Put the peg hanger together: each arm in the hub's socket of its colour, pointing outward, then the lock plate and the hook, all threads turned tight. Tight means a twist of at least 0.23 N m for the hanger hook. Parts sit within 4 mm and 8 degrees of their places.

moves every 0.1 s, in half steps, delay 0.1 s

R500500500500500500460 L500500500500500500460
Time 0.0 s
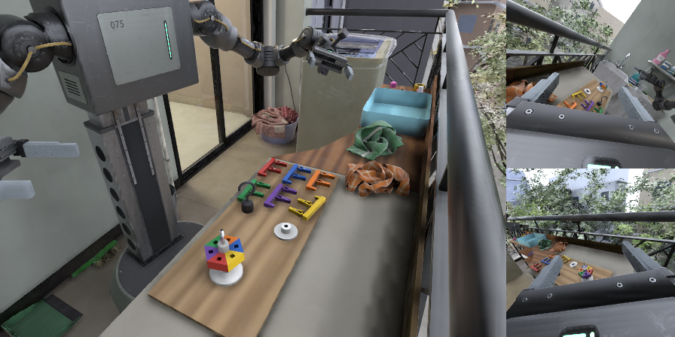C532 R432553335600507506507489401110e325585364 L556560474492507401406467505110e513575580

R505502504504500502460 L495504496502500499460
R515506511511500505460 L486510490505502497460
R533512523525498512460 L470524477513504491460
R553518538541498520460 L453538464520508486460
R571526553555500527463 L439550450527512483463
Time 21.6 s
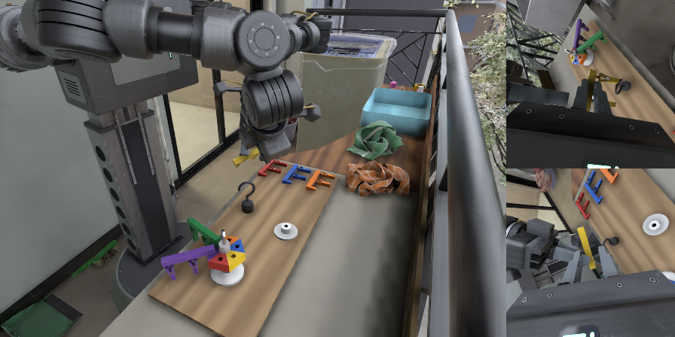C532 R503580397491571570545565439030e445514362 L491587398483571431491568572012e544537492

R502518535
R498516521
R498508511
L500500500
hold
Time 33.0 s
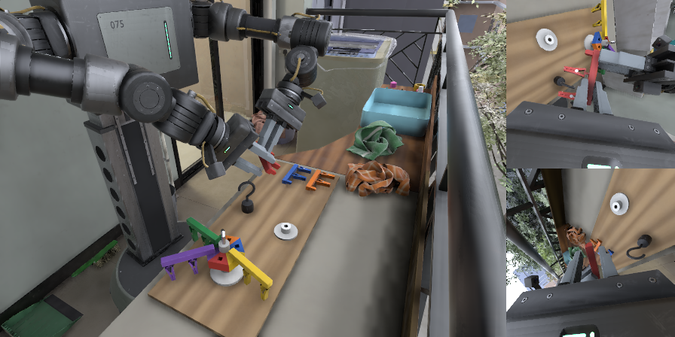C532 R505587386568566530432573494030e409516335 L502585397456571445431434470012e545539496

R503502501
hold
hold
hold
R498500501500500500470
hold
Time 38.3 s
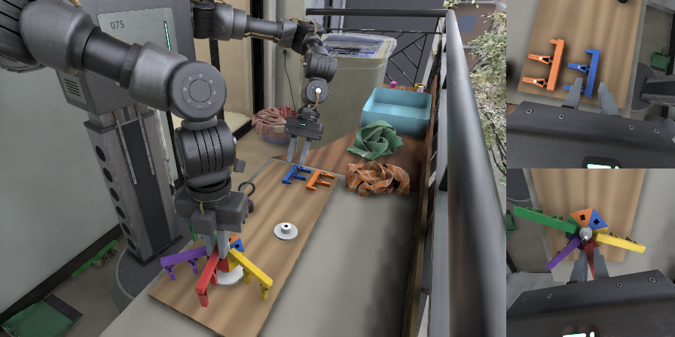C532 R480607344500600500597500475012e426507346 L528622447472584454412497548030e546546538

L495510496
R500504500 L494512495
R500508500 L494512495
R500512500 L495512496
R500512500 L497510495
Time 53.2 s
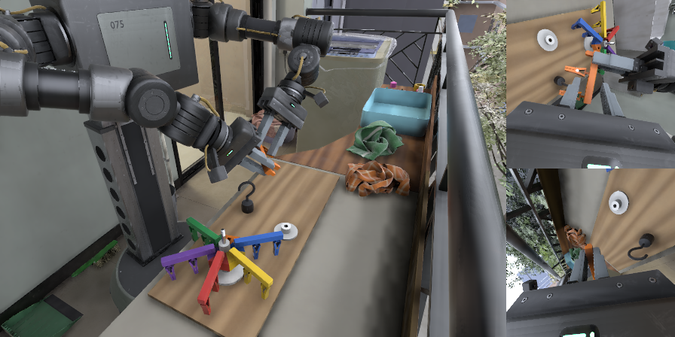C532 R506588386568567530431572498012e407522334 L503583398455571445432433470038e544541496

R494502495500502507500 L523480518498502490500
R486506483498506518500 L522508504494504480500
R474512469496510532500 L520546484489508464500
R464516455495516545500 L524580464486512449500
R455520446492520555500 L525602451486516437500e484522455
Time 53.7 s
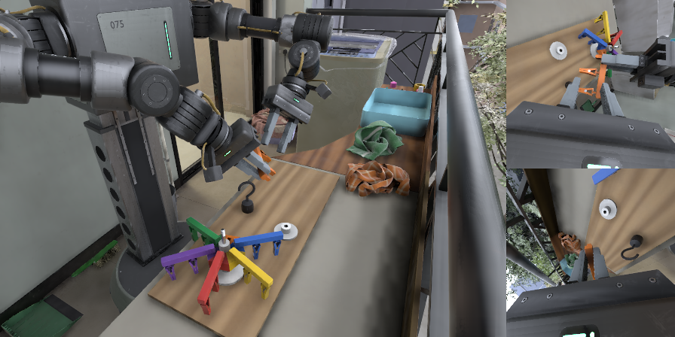C532 R502590382559576526421561501012e409518335 L509585399466574443420444476038e546539499

R449520440489524558500 L527620445488518430500
R448524439486524561500 L525626444492518432500
R448532439485526559500e566460547 L522626448495516440500
R451546444483526556500 L518608456497512453500
R457558449483524546500 L512574472499506471500
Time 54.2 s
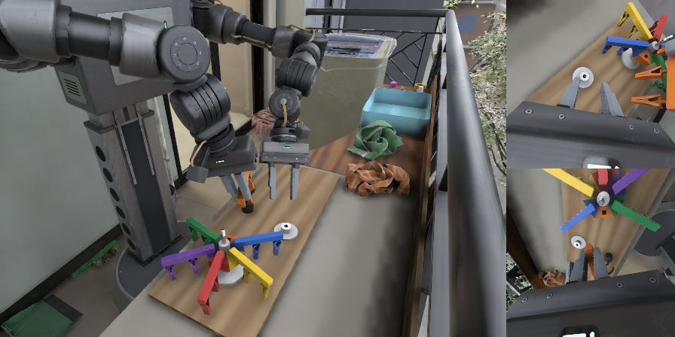C532 R489597366518598508403516517012e423505344 L515616385499580440400494493038e538550484

R467560462486518536500 L507538485500502486500
R477548477492510523500 L503514493498500494500
R488530489495504511500
L498500501
hold
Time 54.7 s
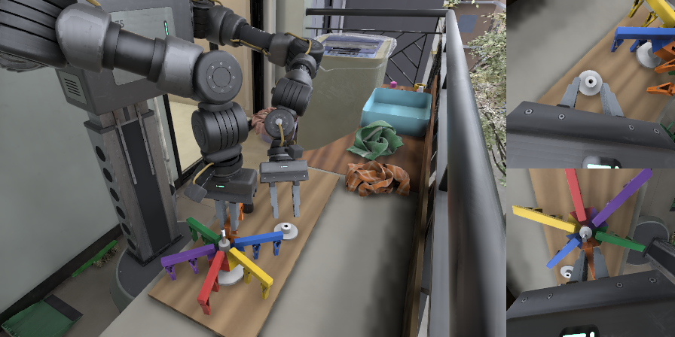C532 R484607361500600500403500525012e431509349 L516621383504579439400500494038e536552482

hold
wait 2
R501502502 L501504497
L499508496
R501504502 L500510493
R500506500 L500510493
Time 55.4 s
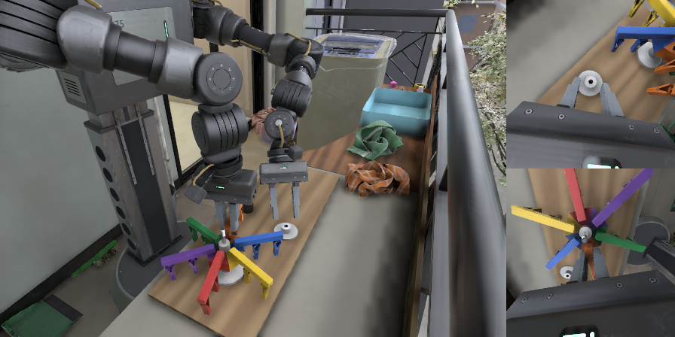C532 R485607361500600500403500524012e431510349 L516622383504579439400500494038e536553482

R500510500 L500510493
R500510500 L500510493
R500510500 L500510493
R500510500 L502510492
R500512500 L500510493
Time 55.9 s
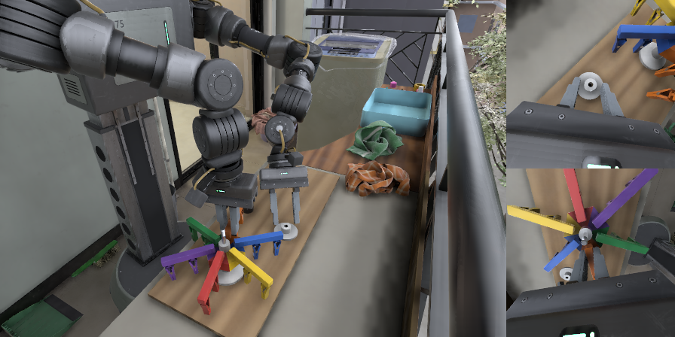C532 R485610361500600501403500524012e431512349 L516625381504579439400500494038e535554480

R500512500 L500508493
R500512500 L500508493
R500510500
L499502498
R498502501 L500500500
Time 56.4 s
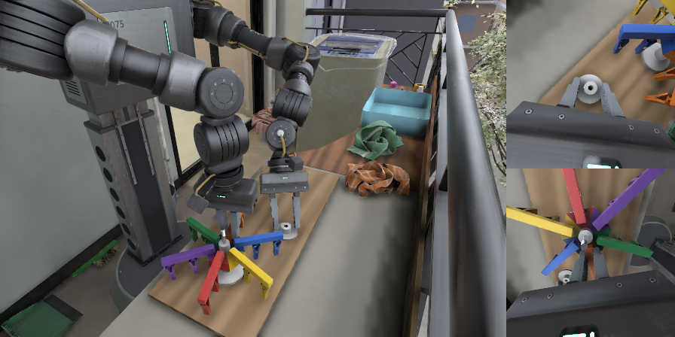C532 R485612361500600500403500525012e432513349 L516626379504579439400500494038e534555479

hold
L500500500
R500500500500500500518 L500500500500500500462
hold
hold
hold
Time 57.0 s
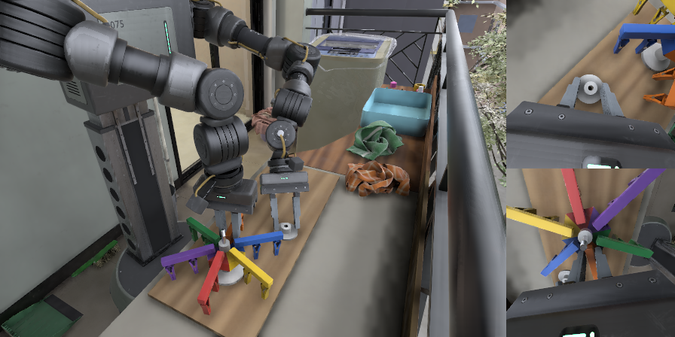C532 R485612361500600500403500524030e432513349 L516626379504579439400500494030e534555479

hold
hold
hold
R500488500 L500488500
R500474500 L500474500
R498448497500494500500 L497448499
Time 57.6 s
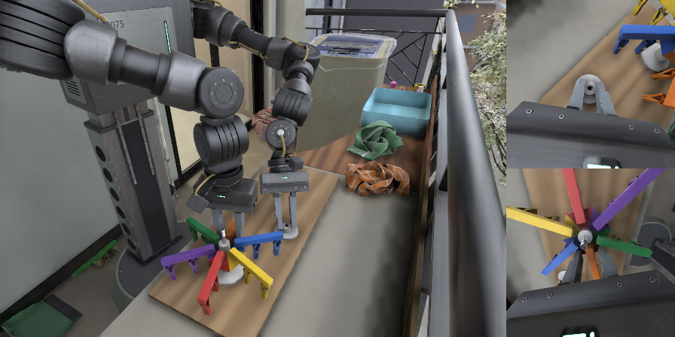C532 R485611361500600501403500524030e431512349 L516624379504579439400500494021e534554479

R494428492498486501500 L493426497
R486418480500466500500e476432500 L480408485500504500500
R477424467500446500500 L465400471500506500500
R469442451500424500500 L443398452501508502500
R462464441500408500500 L427400436503510501500
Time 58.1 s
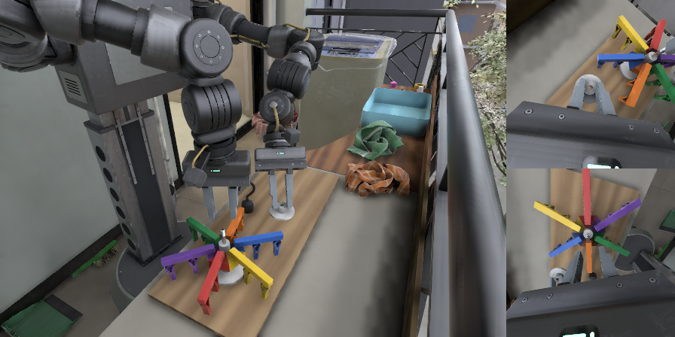C532 R481594355500600500400500491030e425498348 L510603374502579439400500497021e534542473

R458484436500400500500e455484477 L414414428502510499500
R458494436500396500500e455506470 L410434426500512500500
R458500436500396500500e458512471 L414468428500512500500
R459500438500396500500e456512472 L419496432500512500500
R462500441500402500500e460508477 L431518443497508499500
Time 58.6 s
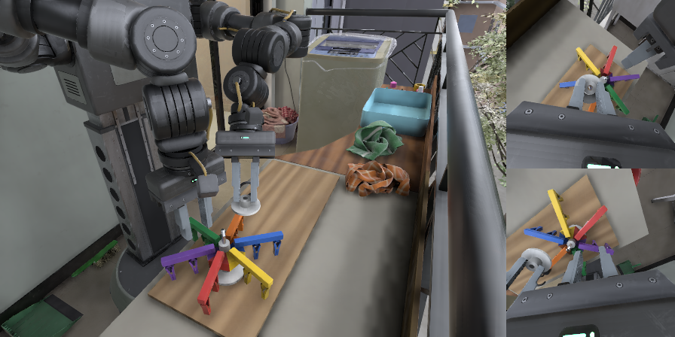C532 R472592342500600500434500425030e416497343 L492590359496580440400500506021e523532457

R465498446500412500500e464512479 L449528458497506499500
R474498459498432501500 L470522474
R483500475498454501500 L489514491500502500500
R492500488500476500500
hold
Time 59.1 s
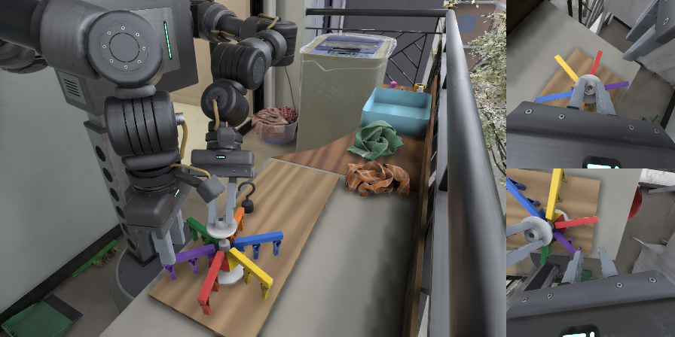C532 R465592331500600500486500401030e409499339 L482595351494579439400500510021e513535449

R500498500500498500500
hold
R500500500
L500500500
L500502500
L500506500
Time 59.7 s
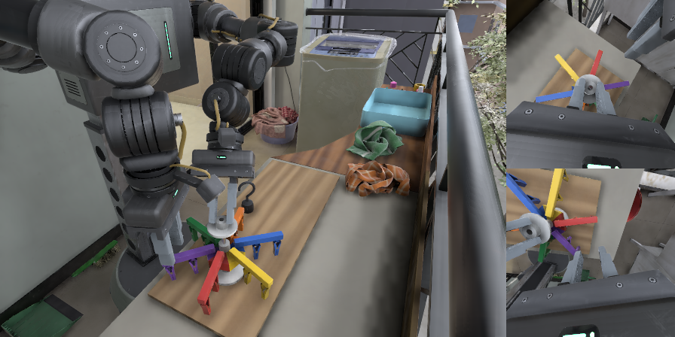C532 R465592331500600500488500401030e408499339 L482595351494579439400500510021e513535449

L500510500
L501512502
L501512502
L501512502
L500512500
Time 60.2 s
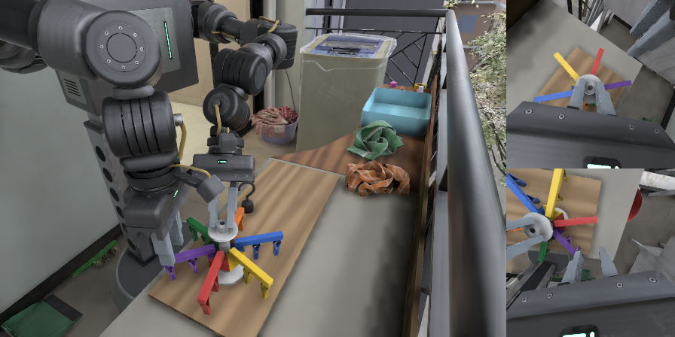C532 R465592331500600500488500401030e408499339 L483598351494579439400500510021e513537449

L500512500
L500512500
L500512500
L500512500
L498512501
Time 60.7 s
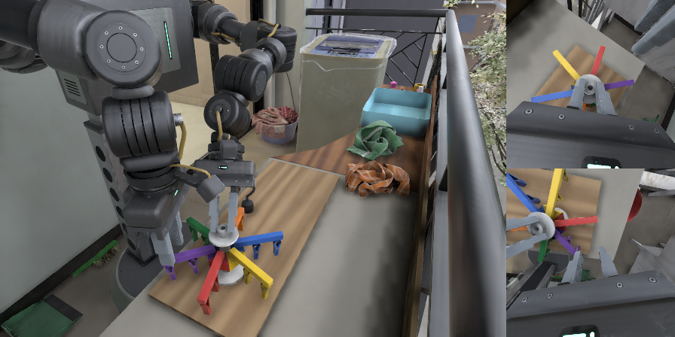C532 R465592331500600500488500401030e408499339 L483601351494579439400500510021e512539449

L500514500
L500512500
L500512500
L500512500
L500512500
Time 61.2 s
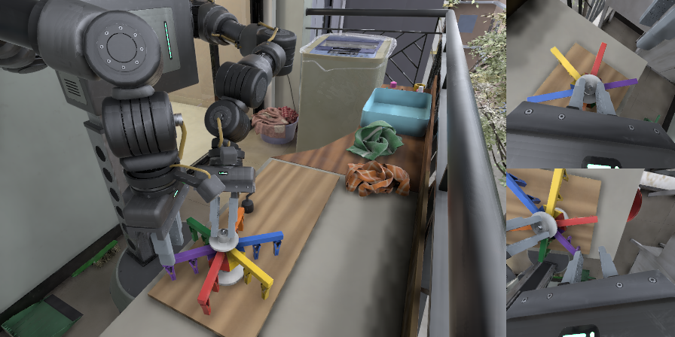C532 R465592331500600500488500401030e408499339 L482604351494579439400500510021e512541449

L501510502
hold
hold
R500500500500500500492 L500502500500500500513
hold
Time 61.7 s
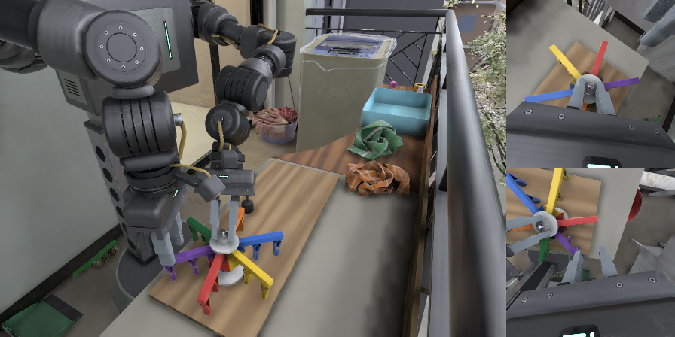C532 R465592331500600500488500401030e408499339 L483605351494579439400500510021e512542449

hold
hold
R501498502 L499498503
R504498512 L502490513
R509500523500498500500 L508480526
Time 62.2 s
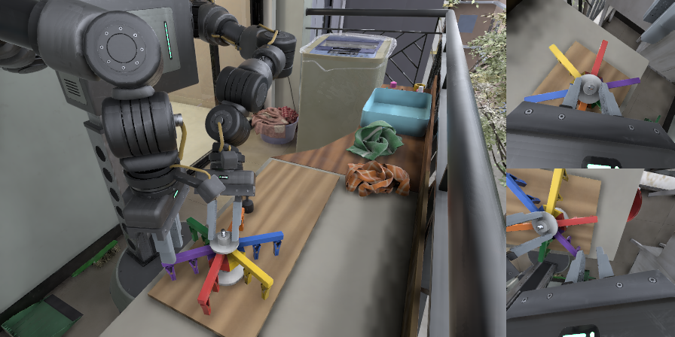C532 R465592331500600500488500401022e408499339 L482606351494579439400500510034e512542449

R517502546500494500500 L520468554497502499500
R526502569500490500500 L531460583496504501500
R535502593500488500500 L546466605496506501500
R541504605500486500500 L553476612494506502500
R541504608500486500500 L556492609494508502500
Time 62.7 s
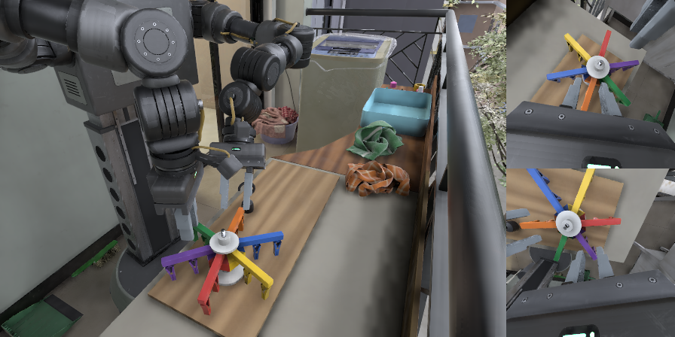C532 R472592349500600500496500400022e416498342 L491598371492577437401501513034e530539466

R540506606500486500500 L555500603494508502500
R541504608500486500500 L553504602495508503500
R541504608500486500500e565496548 L553506602494508502500e553510622
R541504608500486500500e565496552 L555506601494508502500
R541506608500486500500 L555506601494506502500
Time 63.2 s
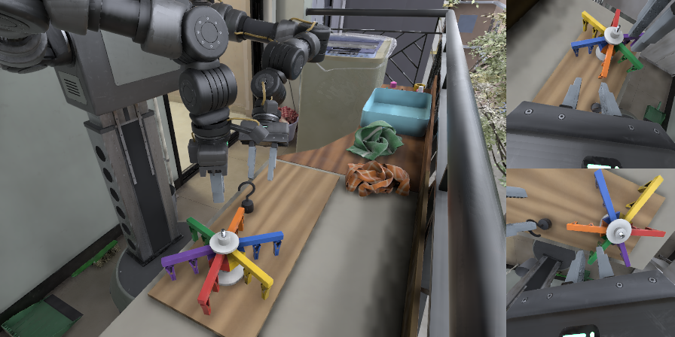C532 R482593374500600499508500400022e431498353 L504599395487574433402500519034e544542495

R541514608502486499500 L554504599494506502500
R540526604502486499500 L552506596494506502500
R536538594502488499500 L546504585494506502500
R530546579500490500500 L536504570496506501500
R520542554500492500500 L524502545
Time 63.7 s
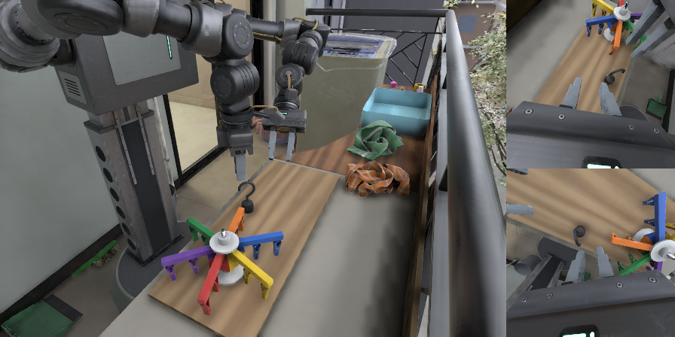C532 R491600398500600500518500402022e446504366 L515600417483570431403500523034e548545523

R511530529 L513502523498502501500
R504514509 L505500507
hold
hold
hold
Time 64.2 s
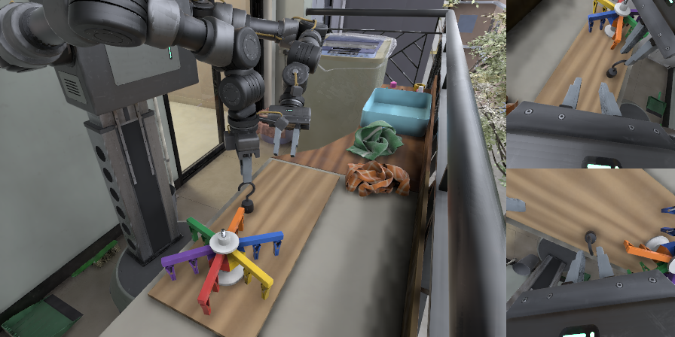C532 R492604402500600500520500402022e449507369 L517600420482569430403500524034e548545528

R500510500500502500500
R500524500500504500500
R500540500
R500550500500502500500
R499554503
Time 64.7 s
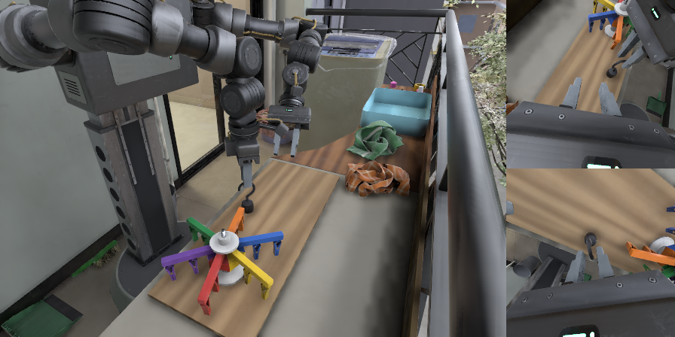C532 R493611402500600500518500402022e450512369 L517600420482569430403500524034e548545528

R500552500
R500540500
R499528498
R500512500
hold
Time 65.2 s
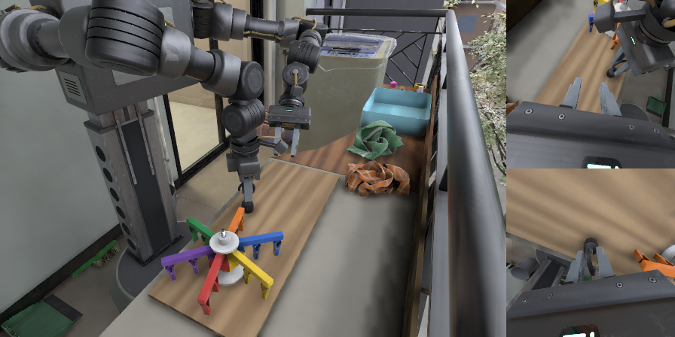C532 R493620402500600500518500402022e452518370 L517600420482569430403500524034e548545528

hold
R500500500500500500478
R500500500
hold
hold
hold
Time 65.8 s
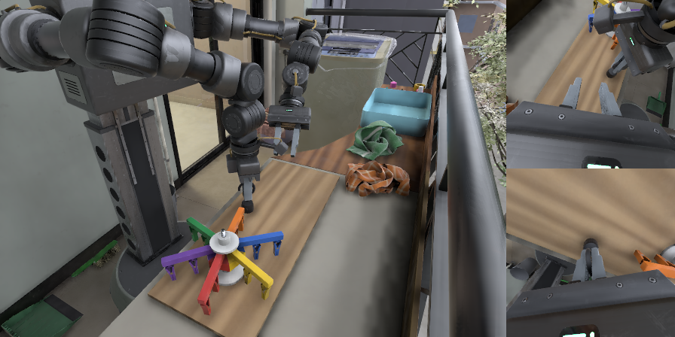C532 R493620402500600500518500402006e452518370 L517600420482569430403500524034e548545528

hold
R500496500e500492500
R500484500e498480501
R499466498
R496440491500492500500
R494414477500478500500 L497498499
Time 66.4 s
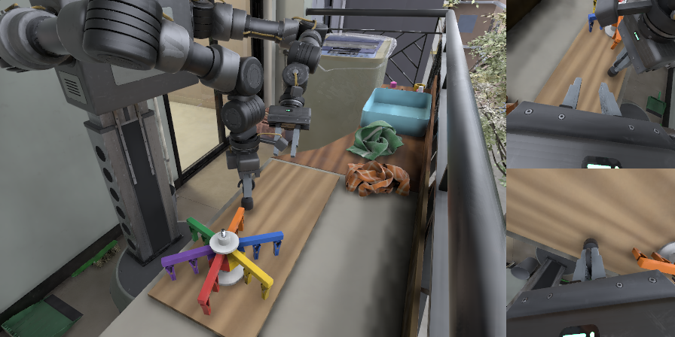C532 R492614402500600500519500402006e451513369 L517600420482569430403500524034e548545528

R491400452500454500500 L492500491
R485400430500432500500 L482500478
R481418406501412502500 L468500457
R479438393501398502500 L453500435e496500417
R477460387501392502500 L439500416
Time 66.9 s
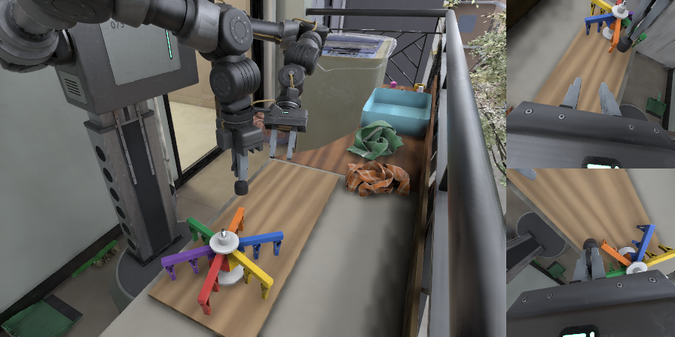C532 R489593384500600500570500429006e439495362 L512600413482569430403500524034e547546518

R477470387500392500500 L432500406
R477478387500392500500e453490460 L426508400
R479484393500398500500e454502459 L428514399
R481494409500412500500e467506470 L434528405
R485502430498430501500 L445536417
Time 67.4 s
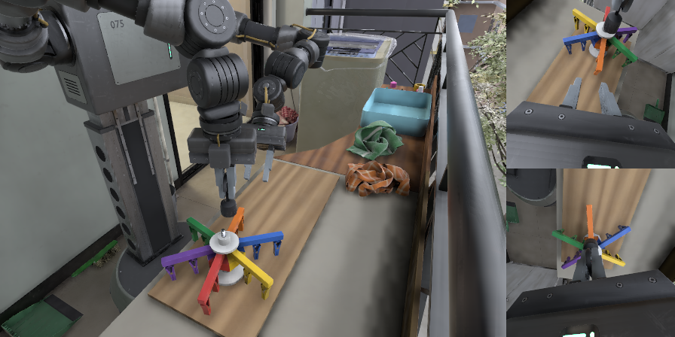C532 R484588358500600500600500506006e428491353 L495603389482570430403500525034e541549490

R492502460498456501500 L463534443
R497502482498478501500 L480522468
R499502496 L495512489
R500502500500498500500
hold
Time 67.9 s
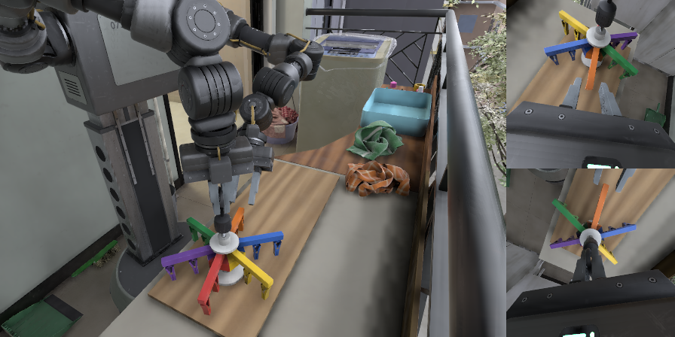C532 R483589353499600500597501526006e427491353 L490608381482570430403500524034e536553482

hold
hold
L499500498
R498500501499500498500 L497504495
L496506491
R498500501498500497500 L496508491
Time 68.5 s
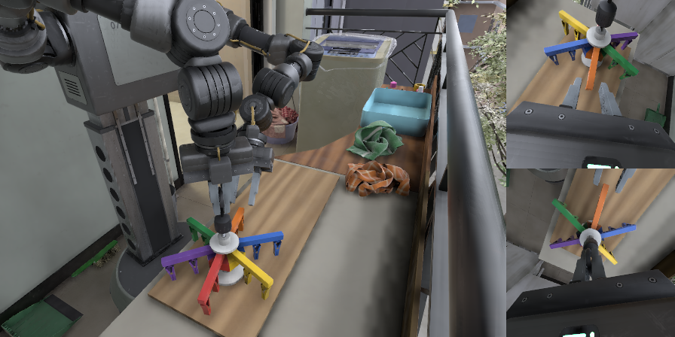C532 R483589353500600500597500526006e426491352 L490609380482569430403500524034e535554481

R498502501 L496506491
R498506501 L497508492
R498508501 L499508491
R500510500 L499510491
R500508500 L499508491
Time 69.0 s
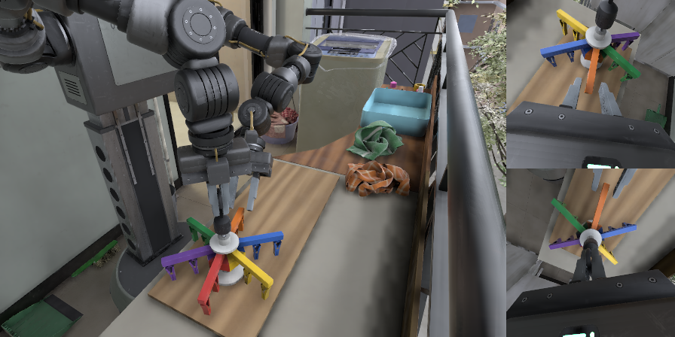C532 R482590353501600499597499526006e426491352 L489610378482569430403500524034e534555480

R500510500 L497506492
R501510502 L498504494
R500510500
R500508500 L500502500
hold
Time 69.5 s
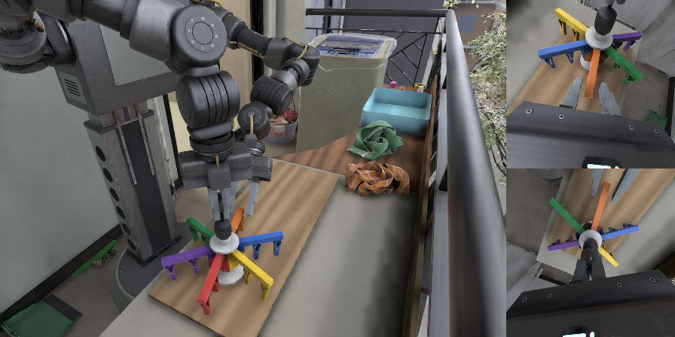C532 R483592353501600499597499526006e427493352 L489612376482569430403500524034e533556478

hold
hold
L500500500500500500466
R498502501
hold
hold
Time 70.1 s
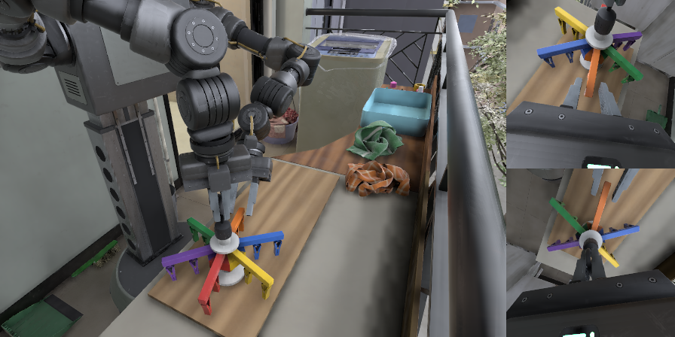C532 R483593353501600499597499526006e427493351 L489612377482569430403500524025e533556478

R500502500
hold
R500502500500508500500
R500502500500522500500
R500502500500548500500
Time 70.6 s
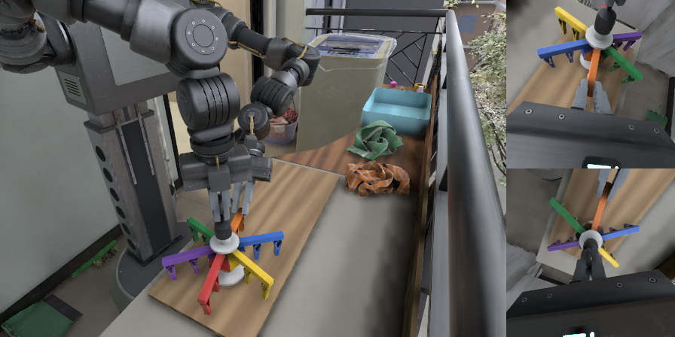C532 R483593353501600499597499523006e427494351 L489612377482569430403500524012e533556478

R500502500500580500500
R500502500499606498500
R500502500501622497500
R498502501501630497500
R500502500501632497500
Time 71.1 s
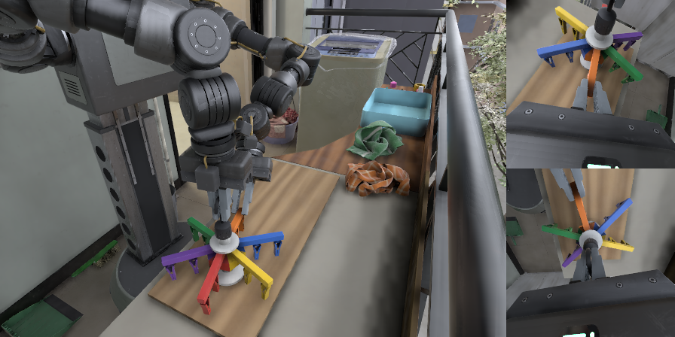C532 R483593353501600498586499450006e426499348 L489612377482570430403500524012e533556478

R500502500501632497500
R500502500501632497500e498524490
R500502500501632497500
R500502500501632497500e498506497
R500504500501630497500
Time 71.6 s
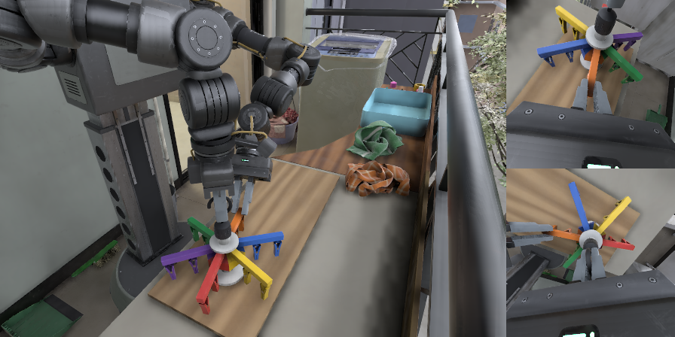C532 R483593353500600498495498400006e425504346 L489612377482570430403500525012e533556478

R500504500501630497500e500498500
R500504500501630497500
R500504500501630497500e501496502
R500504500501632497500
R500504500501632497500e501498502
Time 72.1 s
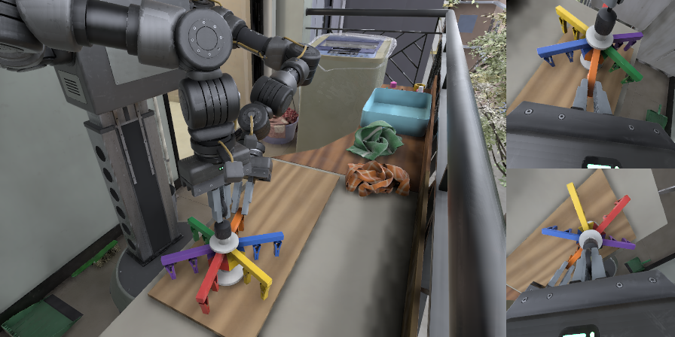C532 R483593353501600498415500448006e425504346 L489612377482570430403500524012e533555478

R500504500501632497500e499502498
R500504500501630497500e502494503
R501504502501632497500
R501504502501630497500e501498502
R501504502501630497500
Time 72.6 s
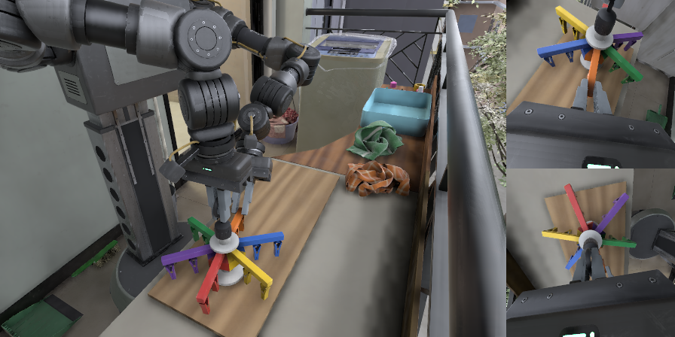C532 R482593353501600498414501552006e425504346 L489612377483570430403500524012e533556478

R500504500501632497500e500500500
R500504500501630497500e499504498
R500504500501630497500e500500500
R501504502501628497500e500500500
R501502502501626497500
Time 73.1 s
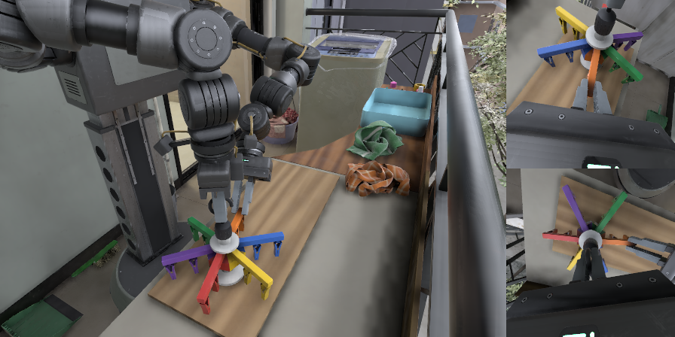C532 R482593353500600498516502599006e425504346 L489612377483570430403500524012e533555478

R500502500501608497500
R500502500501580497500
R500502500502550499500
hold
R500502500500508500500
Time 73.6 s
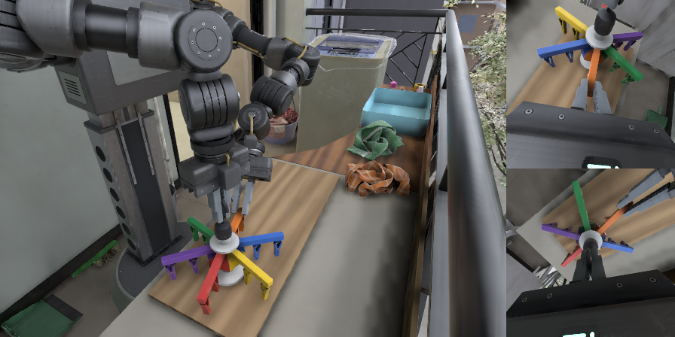C532 R482593353501600498575501567006e425507345 L489612377482570430403500524012e533556478

hold
hold
R500502500500482500540
R500502500500462500540e503488505
R500502500498428501540
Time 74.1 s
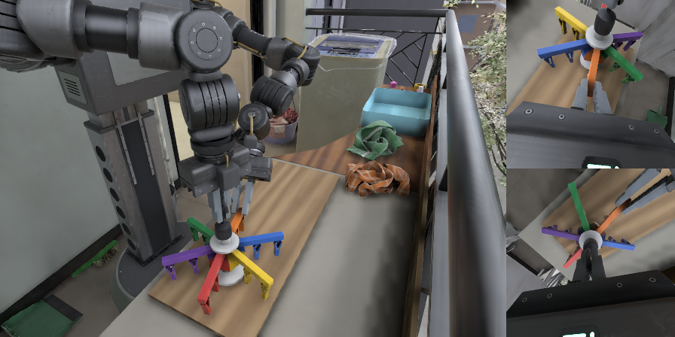C532 R483593353501600499575500566006e425507345 L489612377482570430403500524012e533556478

R500502500498400501540
R500500500498380501538
R500500500499372503500e504472512
R498500501499370503500
R500498500499368503500
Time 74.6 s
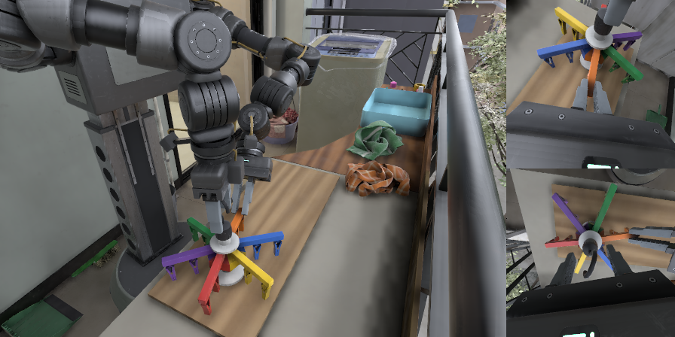C532 R482594353501600498494502600059e425501347 L489612377482570430403500524012e533556478

R500498500499368503500e505472514
R500498500499368503500e503484508
R500500500499368503500
R500500500501368502500e499502498
R500500500500368500500
